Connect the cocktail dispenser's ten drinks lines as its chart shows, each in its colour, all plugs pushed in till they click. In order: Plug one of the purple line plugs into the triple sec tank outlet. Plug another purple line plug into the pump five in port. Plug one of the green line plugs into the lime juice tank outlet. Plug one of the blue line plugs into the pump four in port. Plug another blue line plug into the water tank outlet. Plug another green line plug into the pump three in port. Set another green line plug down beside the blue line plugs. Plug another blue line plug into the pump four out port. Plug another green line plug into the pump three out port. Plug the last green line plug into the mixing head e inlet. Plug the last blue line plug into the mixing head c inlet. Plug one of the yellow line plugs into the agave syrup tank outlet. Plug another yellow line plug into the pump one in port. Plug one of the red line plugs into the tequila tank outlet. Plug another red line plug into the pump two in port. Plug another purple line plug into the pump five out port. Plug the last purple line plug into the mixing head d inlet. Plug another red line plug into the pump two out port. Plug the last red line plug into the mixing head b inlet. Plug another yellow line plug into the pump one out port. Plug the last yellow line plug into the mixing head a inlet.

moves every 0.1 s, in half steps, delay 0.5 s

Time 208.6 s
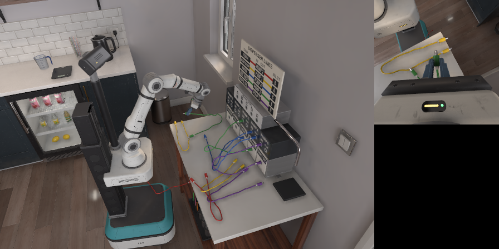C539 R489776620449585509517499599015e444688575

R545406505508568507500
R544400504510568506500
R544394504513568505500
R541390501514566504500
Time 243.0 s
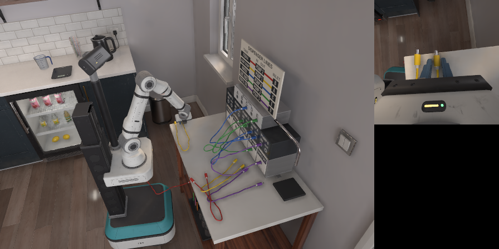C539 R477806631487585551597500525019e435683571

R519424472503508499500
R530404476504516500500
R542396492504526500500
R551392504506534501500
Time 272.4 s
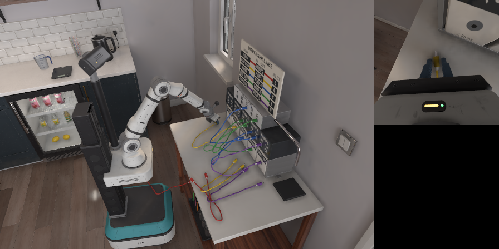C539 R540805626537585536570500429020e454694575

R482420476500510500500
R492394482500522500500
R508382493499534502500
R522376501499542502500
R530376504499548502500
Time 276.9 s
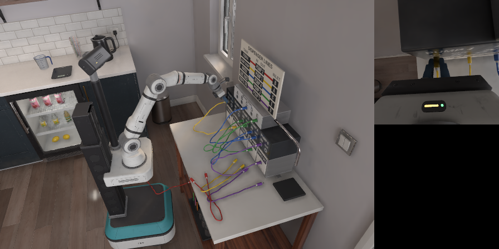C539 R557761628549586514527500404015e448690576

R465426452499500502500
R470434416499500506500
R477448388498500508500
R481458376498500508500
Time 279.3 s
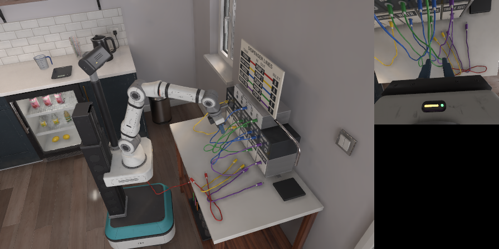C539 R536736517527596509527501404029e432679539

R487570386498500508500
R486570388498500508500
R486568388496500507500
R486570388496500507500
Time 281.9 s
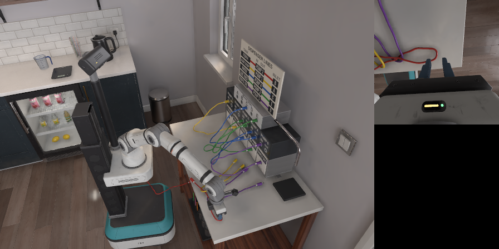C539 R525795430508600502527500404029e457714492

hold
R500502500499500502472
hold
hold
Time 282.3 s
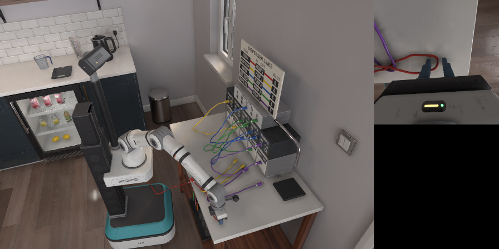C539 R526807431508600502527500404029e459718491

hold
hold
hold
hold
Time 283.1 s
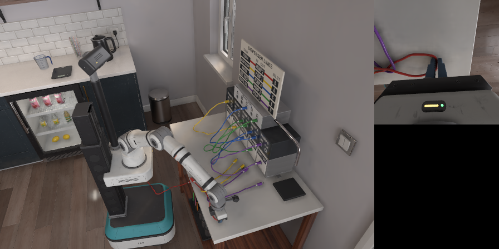C539 R526807431507600502527500404006e459718491

R522416501481502489500
R523416500482504487500
R522414501482506487500
R523414504483506486500
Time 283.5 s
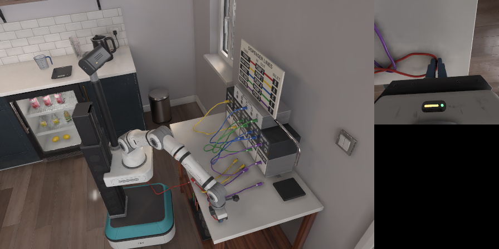C539 R527804430509600500527497404005e459717492

R524414507483508486500
R525416509486512485500
R524416511486514485500
R524418514488514484500
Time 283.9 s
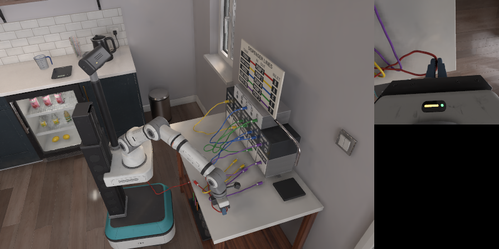C539 R532788430518598486524482404005e456708498

R524416514488514484500
R524416514488514484500
R523418516487514486500
R521416516489514487500
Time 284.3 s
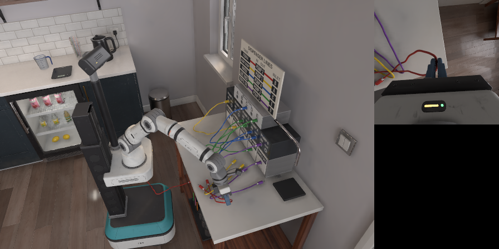C539 R537771432526593474515470406005e452700505

R520416518491514488500
R518416517493514489500
R515416518493514489500
R512416519495514488500
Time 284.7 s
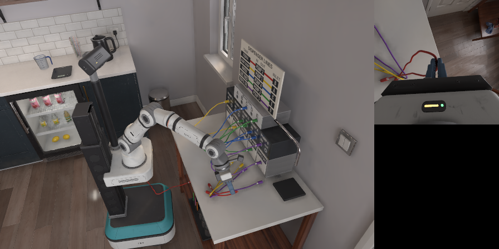C539 R541754435532587464502461408005e449695511

R510416522497512489500
R510416522496512491500
R510416522496512491500
R509418521498512492500
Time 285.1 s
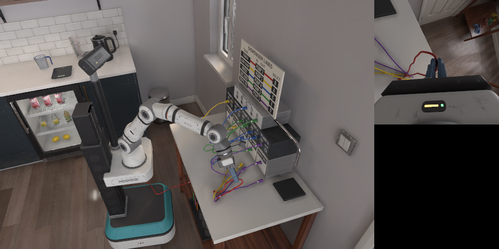C539 R545737438535582455490456411005e448692516

R510420519498510492500
R509430517498510492500
R508444514497508494500
R504466509
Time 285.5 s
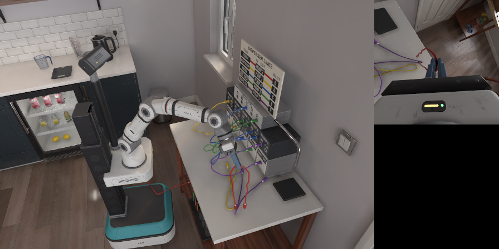C539 R547721442536578450479454414005e448691520

hold
hold
hold
hold
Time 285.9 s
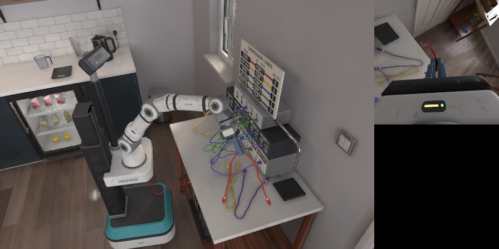C539 R549706446537576446470455416005e451692521

hold
hold
hold
hold
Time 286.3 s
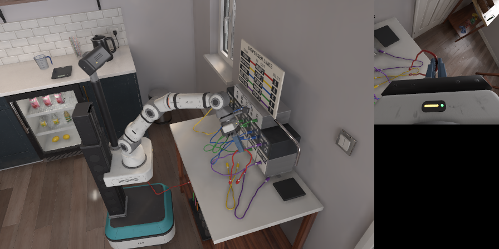C539 R550703447537575445469454417005e452693521

hold
hold
hold
hold
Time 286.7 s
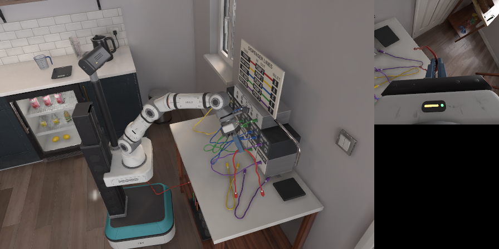C539 R550703447537575445469454417005e452693521

hold
hold
hold
hold
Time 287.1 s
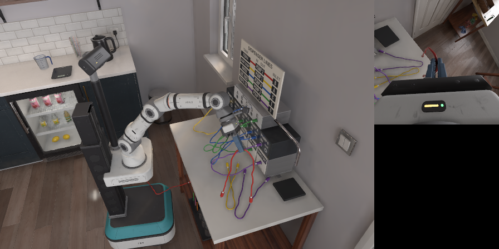C539 R550703447537575445469454417005e452693521

hold
hold
hold
hold
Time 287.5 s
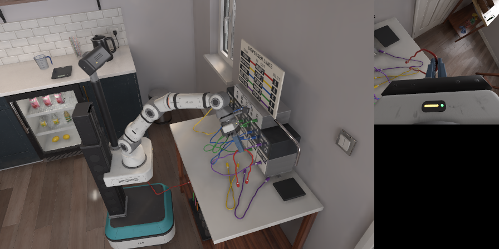C539 R550703447537575445469454417005e452693521

hold
hold
hold
hold
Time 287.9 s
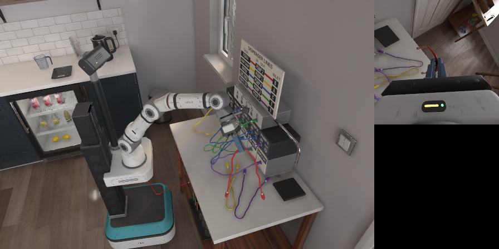C539 R550703447537575445469454417005e452693521

hold
hold
hold
hold
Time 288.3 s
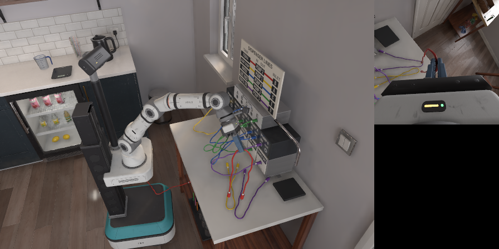C539 R550703447537575445469454417005e452693521

hold
hold
hold
hold
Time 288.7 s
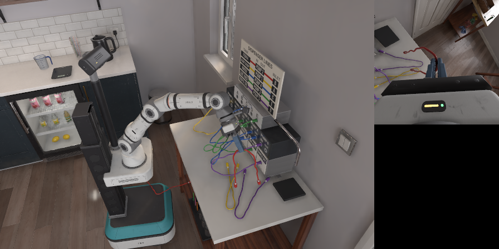C539 R550703447537575445469454417005e452693521

hold
hold
hold
hold
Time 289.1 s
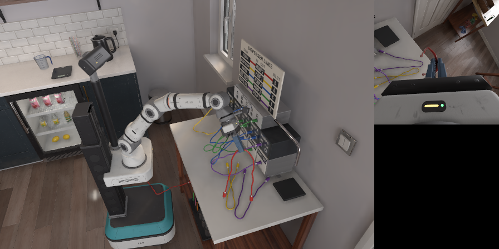C539 R550703447537575445469454417005e452693521

hold
hold
hold
hold
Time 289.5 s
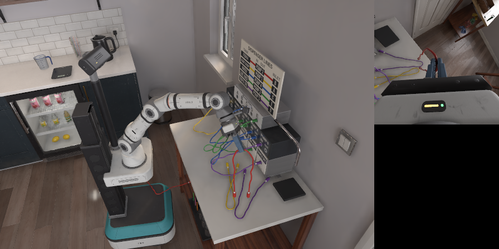C539 R550703447537575445469454417005e452693521

hold
hold
hold
hold
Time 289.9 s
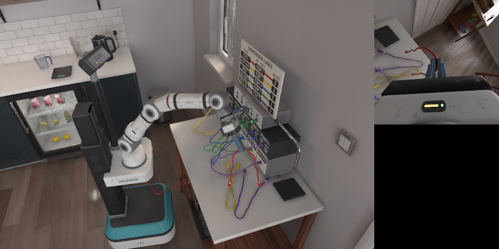C539 R550703447537575445469454417005e452693521

hold
hold
hold
hold
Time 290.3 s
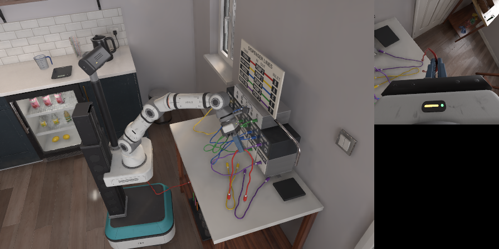C539 R550703447537575445469454417005e452693521

hold
hold
R489496512503504499500
R478492526505506499500
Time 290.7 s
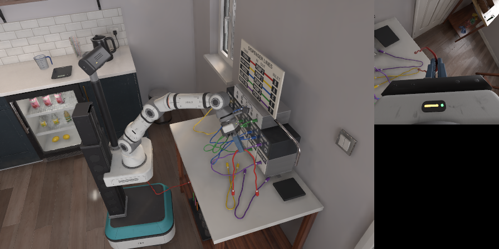C539 R550703447537575445469454417005e452693521

R466486538508508498500
R463486544510508499500
R462488545510510499500
R460486549510510499500
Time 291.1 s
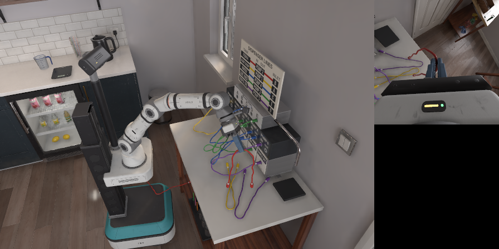C539 R549703447537575445469454417005e452693521

R450482559513512498500
R441480570515514497500
R433476584516516496500
R430476589518518497500
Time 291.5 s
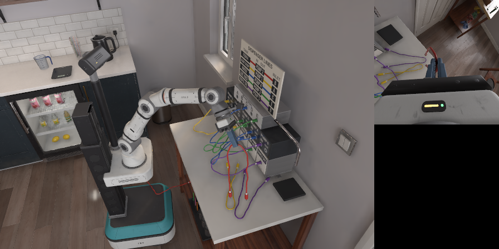C539 R543701454535577447464459416005e446688525

R430476594518518497500
R432478595519518495500
R434480598519518495500
R438482600521518496500
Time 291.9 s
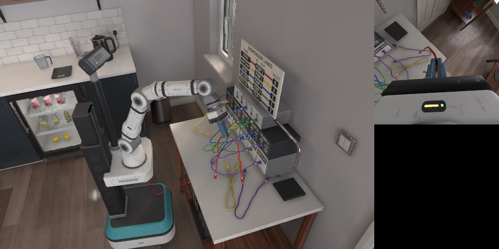C539 R533697467532581451455467417005e437682532

R446486603521518496500
R449488605521518496500
R454490608521518496500
R458494610523516497500
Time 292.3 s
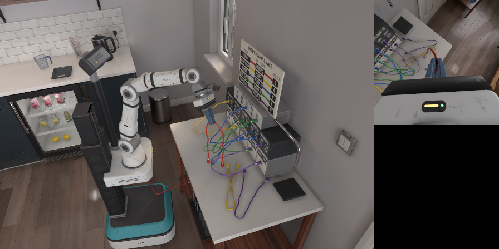C539 R520693486530585457444479420005e423676540

R463498613524516498500
R466500615525516496500
R472500618525516496500
R475502619525516496500
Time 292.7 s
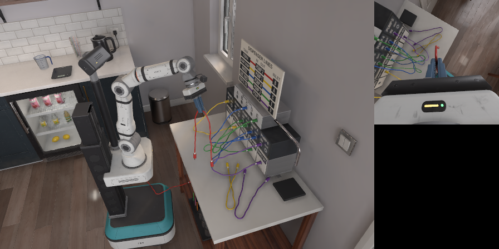C539 R509690507528590465434492426005e410674546

R481506621525518496500
R490510621526518494500
R498512619526516494500
R509516616525516493500
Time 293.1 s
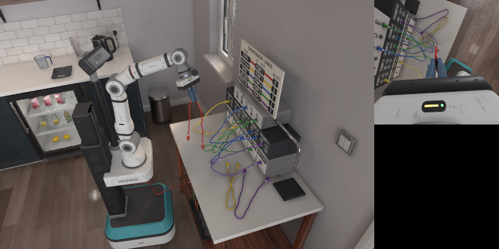C539 R502690529527593476426505433005e402673549

R521520611522516494500
R529524607521514496500
R538526598519514495500
R547528591516514496500
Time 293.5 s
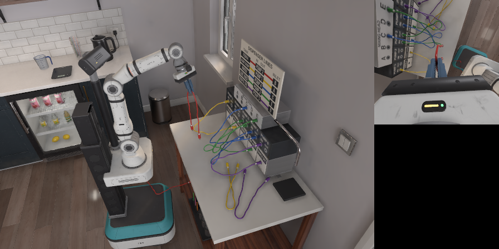C539 R498691553528595489418518445005e397673549

R554532586515512497500
R562536582515510497500
R564536569513510498500
R562532556510508499500
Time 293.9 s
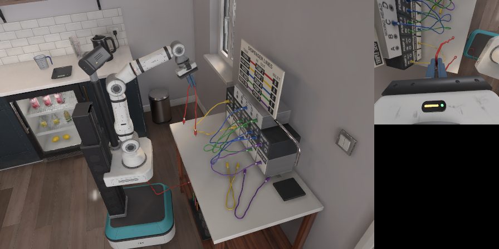C539 R502695574531595499414527457005e400673550

R557528545507506500500
R550524533505504499500
R544522528
R542520524503502499500
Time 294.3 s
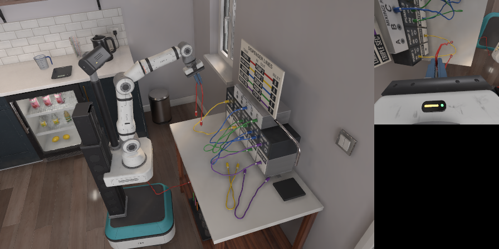C539 R513702591533594506411533468005e410674554

R535518520
R526512515504502500500
R514506508
hold
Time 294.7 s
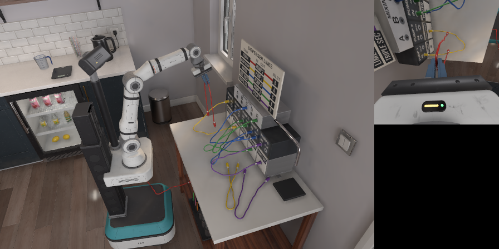C539 R524707599533594508410534473005e421676559

hold
hold
hold
hold
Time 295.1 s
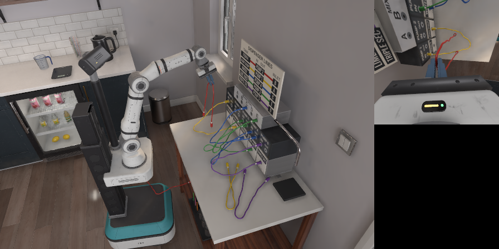C539 R530711603533594510410535475005e427678562

hold
hold
hold
hold
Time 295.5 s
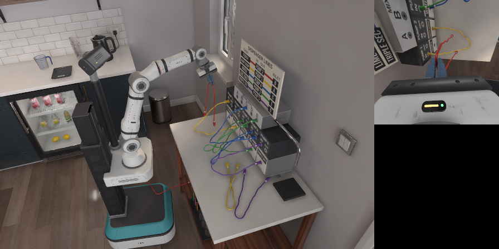C539 R531711603533594510410535475005e428678562

hold
hold
hold
hold
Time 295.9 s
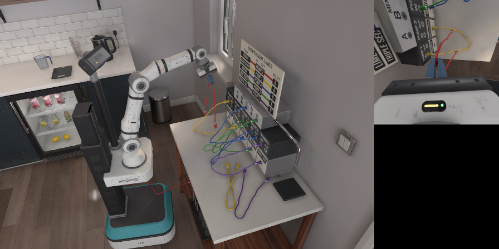C539 R531711603533594510410535475005e428678562

hold
hold
hold
hold
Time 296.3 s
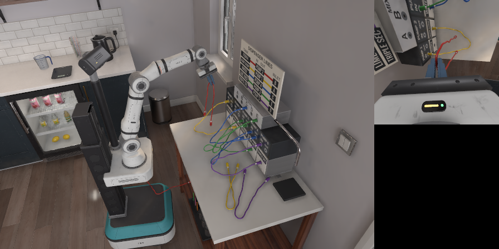C539 R531711603533594510410535475005e428678562

hold
hold
hold
hold
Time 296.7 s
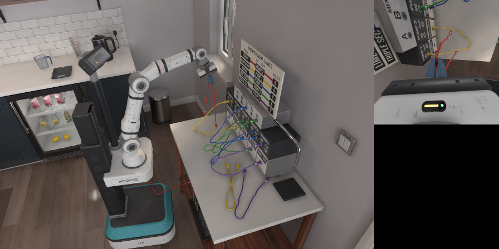C539 R531711603533594510410535475005e428678562

hold
hold
hold
hold
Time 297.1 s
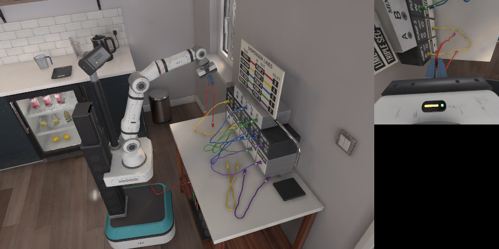C539 R531711603533594510410535475005e428678562

hold
hold
hold
hold
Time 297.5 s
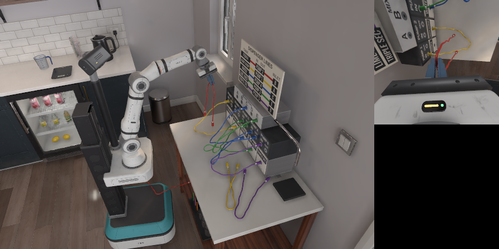C539 R531711603533594510410535475005e428678562

hold
hold
hold
hold
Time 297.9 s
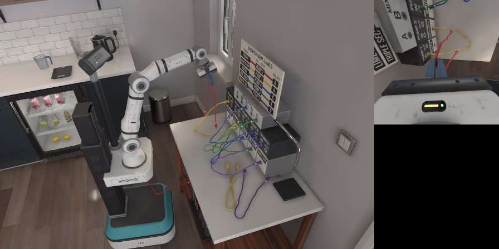C539 R531711603533594510410535475005e428678562

hold
hold
hold
hold
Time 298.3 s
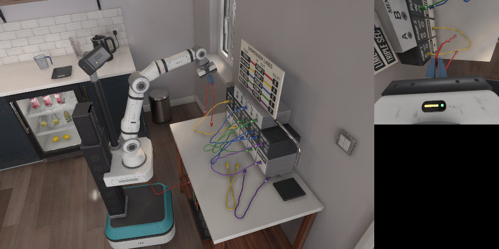C539 R531711603533594510410535475005e428678562

hold
hold
hold
hold
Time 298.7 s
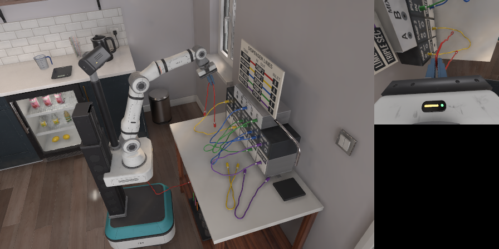C539 R531711603533594510410535475005e428678562

hold
hold
hold
R498494499
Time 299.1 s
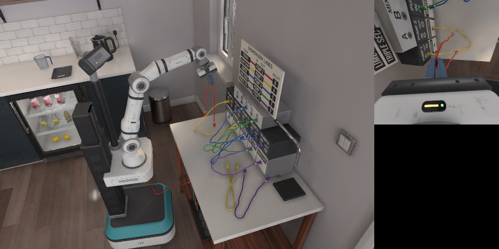C539 R531711603533594510410535475005e428678562

R498470499
R499442497497500501500
R507432483
R515444465
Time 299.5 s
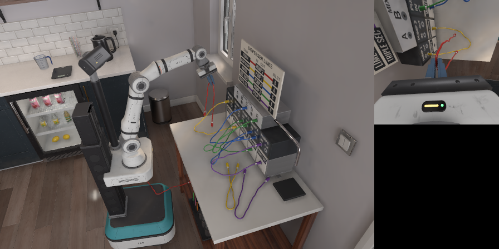C539 R531711603533594510410535475005e428678562

R526470443
R530500436499500502500
R527536449
R519560467498500503500
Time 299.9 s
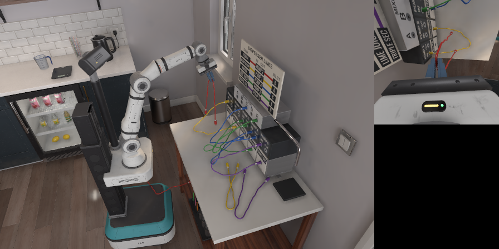C539 R530703603533594509410534475005e429679562

R509574484498500503500
R503578495499500506500
R491578495499500506500
R477576491499500506500
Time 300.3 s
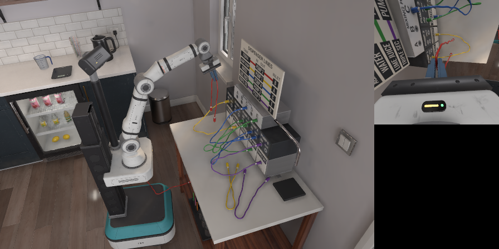C539 R535699592532594509409533474005e435681561

R460566486499500506500
R447558483498500508500
R439554481497500510500
R438552480497500510500
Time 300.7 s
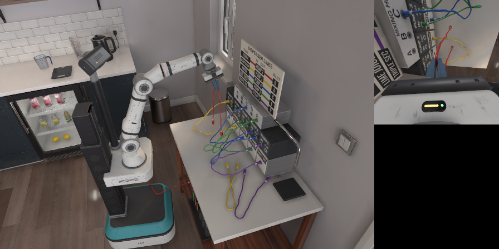C539 R537714589529595508408530474005e433680559

R439552481498500508500
R439554481498500508500
R441556482498500508500
R442556480498500508500
